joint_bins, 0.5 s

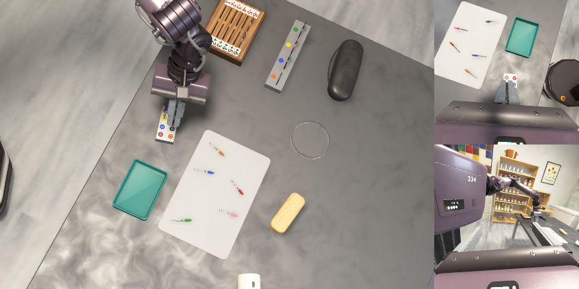R joints 66 61 -62 112 -42 67 -138, 364 -50 279, -49 87 -7, 83 49 27, 110. L joints 28 107 -51 84 -50 35 -132, 390 603 66, 35 -25 -90, -60 -80 -1, 4. Torso joints 643. Camera 838 281 1388, -25 27 -93, 45 89 13

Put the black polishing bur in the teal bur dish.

128 128 128 128 128 128 128 255 167 145 110 165 141 105 185 0 128
